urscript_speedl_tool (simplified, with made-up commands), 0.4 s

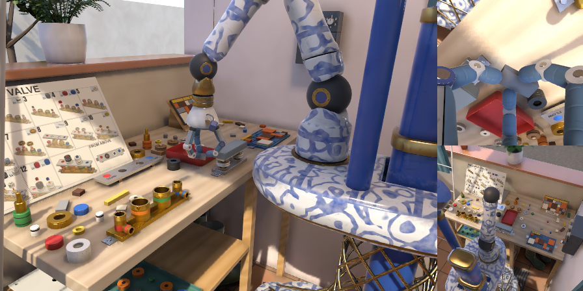R -39 339 895, -1 100 1, -99 -1 17, 24, tips 0 -20 131, 18 9 133, -18 9 132. Base. Camera 1193, 1 32 95, 100 -3 0

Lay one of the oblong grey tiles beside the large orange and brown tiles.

speedl(in_tool([-0.249, -0.075, -0.035, 0.02, -0.02, 0.99]), a=5)
rq_move(238)
set_thumb([0.000, 0.002, -0.002])
set_index([-0.005, -0.003, -0.002])
set_middle([0.005, -0.003, -0.002])
set_base([0.000, 0.000, 0.000])
